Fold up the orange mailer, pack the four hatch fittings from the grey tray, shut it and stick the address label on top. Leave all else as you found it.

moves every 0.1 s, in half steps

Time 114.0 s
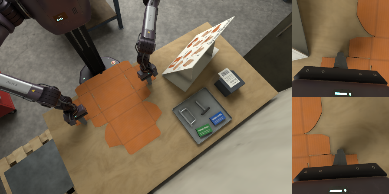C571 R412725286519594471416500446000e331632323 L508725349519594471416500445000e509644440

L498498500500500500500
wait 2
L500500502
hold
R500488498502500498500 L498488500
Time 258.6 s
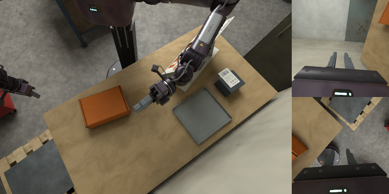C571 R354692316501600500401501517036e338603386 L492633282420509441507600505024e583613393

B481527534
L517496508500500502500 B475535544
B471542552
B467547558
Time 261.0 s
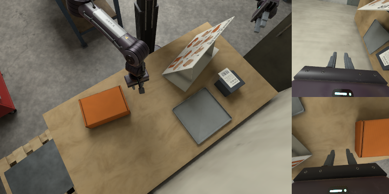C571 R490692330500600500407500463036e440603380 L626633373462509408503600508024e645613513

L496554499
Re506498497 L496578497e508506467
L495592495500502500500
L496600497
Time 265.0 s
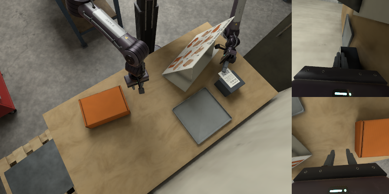C571 R490692329500600500407500463036e439602380 L621707359461509408503600508000e640643472

hold
hold
L498500502
hold
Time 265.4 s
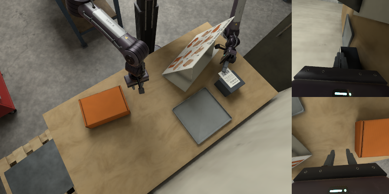C571 R490692330500600500407500463036e439602380 L621707359461509408503600508000e639643472

hold
L495484509
L492468513
L490450517e520458516
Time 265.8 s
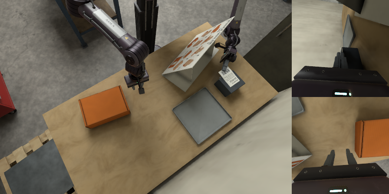C571 R490692329500600500407500463036e439602380 L620704360461509408503600508000e641640474

L490440519
L498426518
L508416517
L518406514
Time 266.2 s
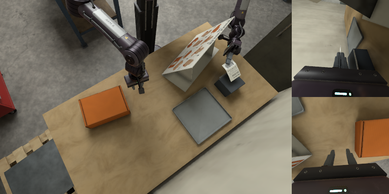C571 R490692330500600500407500463036e439602380 L620688364462509408503600508000e646628483

L522400511
L521396509e508454547
L519394508e503458542
L509394507
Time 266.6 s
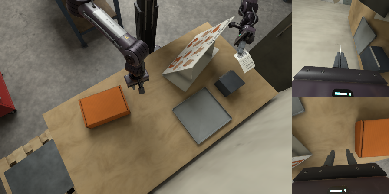C571 R490692330500600500407500463036e439602380 L625666366461509408503600508000e648618495

L500394504
R498498502 L494392503
L492394501
L492410501
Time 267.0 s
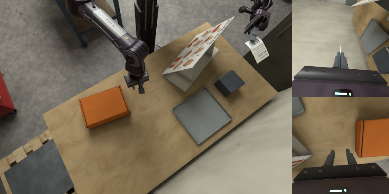C571 R490692330500600500407500463036e439602380 L624642366461509408503600508000e647613505

L494430501
L496460502
hold
hold
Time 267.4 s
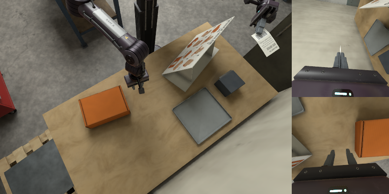C571 R490692330500600500407500463036e440602380 L624633366461509408503600508000e647612507

hold
hold
hold
L496500502
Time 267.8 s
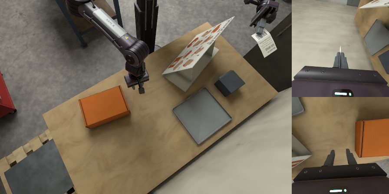C571 R490692330500600500407500463036e439602380 L624633366461509408503600508000e647612507

hold
hold
hold
B500498500
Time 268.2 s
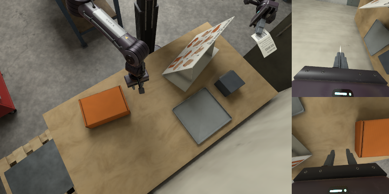C571 R490692330500600500407500463036e439602380 L624633366461509408503600508000e647612507

B501490500
B502480500
L490496499500500498500 B503469500
B504460499
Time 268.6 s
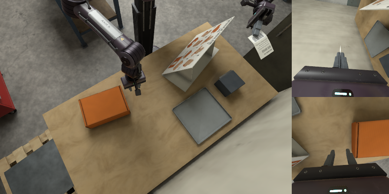C571 R486691327500600500407500463036e432602376 L620634364461508408503600508000e640612503

L488496498 B505452499
B506447499
B506443499
B506440499
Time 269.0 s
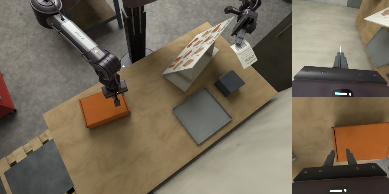C571 R462692314500600500407500464036e412602365 L595633350461509408504600508000e620612491

B506440499
B506441499
B506445499
B505450499
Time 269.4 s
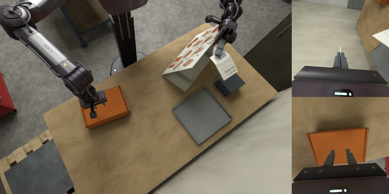C571 R438692301500600500407500464036e388602352 L572633337461509409504600508000e596613478

B505457499
B504465499
B503474499
B501484500
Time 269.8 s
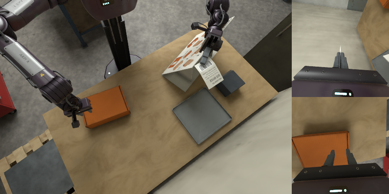C571 R423692293500600500407501464036e374602345 L557633329460509409504600508000e582613469

hold
hold
hold
hold
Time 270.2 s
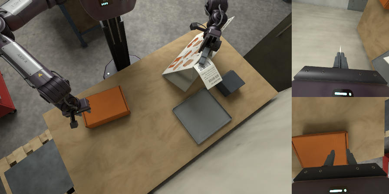C571 R423691293500600500407500464036e373602344 L556633329460509409504600508000e581613469

hold
hold
hold
hold
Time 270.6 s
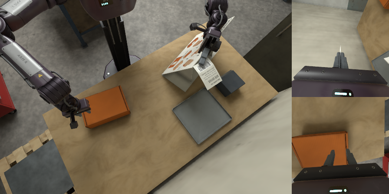C571 R422692293500600500407500464036e372602344 L556633329460509409504600508000e581612469

hold
hold
L474504499
L445512495502502502500
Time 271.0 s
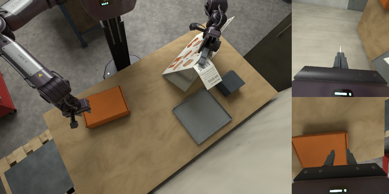C571 R423692293500600500407500464036e372602344 L554634329460509409504600508000e581613468

L420518492504502501500
L408520491504502501500
L402522492504504501500
L402522492504502501500
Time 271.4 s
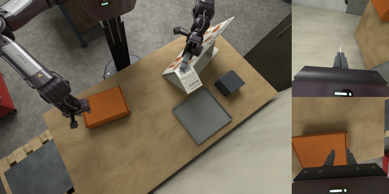C571 R423692293500600500407500464036e372602344 L535638326458511410502599511000e582613461

L402524492504502503500e501496439
L402522492504504503500e497492430
L402522492504504501500
L402524492504502501500
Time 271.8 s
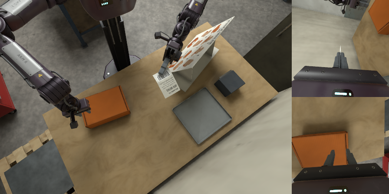C571 R423692293500600500407500464036e372602344 L513644323456514411501599515000e582612447

L402524492504502501500
L404522492504504501500
L404522492504504501500e475510414
L404524492504502503500e467510415
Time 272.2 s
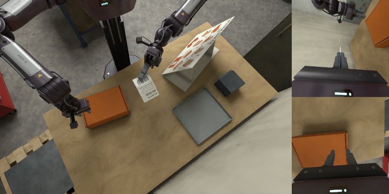C571 R423692293500600500407500464036e372602344 L492650320453516413500598518000e578615430

L404522492504502503500e461518416
L406524492504502501500e458524425
L408532493504504501500e452524425
L415542495506504503500e449526432
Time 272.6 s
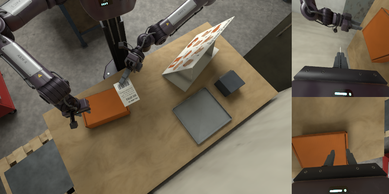C571 R422692293500600500407500464036e372602344 L470656317451518415498598522000e569619413

L419552494509504505500
L423558494509506505500
L425562495508506503500
L425562495508506503500
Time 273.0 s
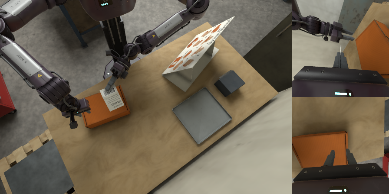C571 R422692293500600500407500464036e372602344 L452669315447522418496596529000e557628400

L425562495509506505500e437542464
L429560495509506505500e433538466
L439550496506504503500e442532475
L453538498504504501500e456526483
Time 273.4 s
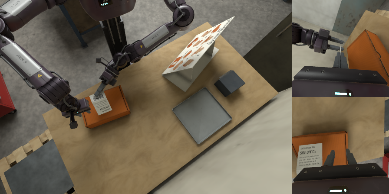C571 R422692293500600500407500464036e372602344 L438681313443525421494594534000e543637393

L476520501502502502500e475512491
Le492504497
hold
hold
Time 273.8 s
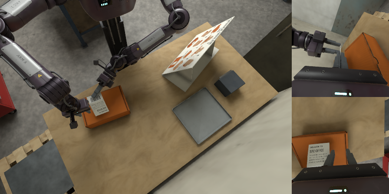C571 R422692293500600500407500464036e372602344 L433685312442526422494593536000e540639392

hold
hold
hold
L502498504
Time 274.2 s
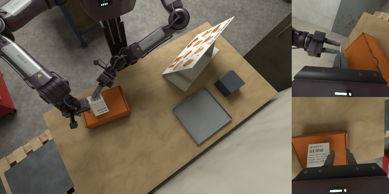C571 R422692293500600500407500464036e372602344 L433685312442526422494593536000e540639392

hold
hold
hold
L500510504502500500500
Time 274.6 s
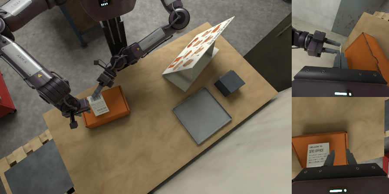C571 R422692293500600500407500464036e372602344 L433685312442526422494593536000e540639392

R505500505 L499522504
R524504511 L497532508
R546512516 L495536511502500502500
R563520520 L496534517
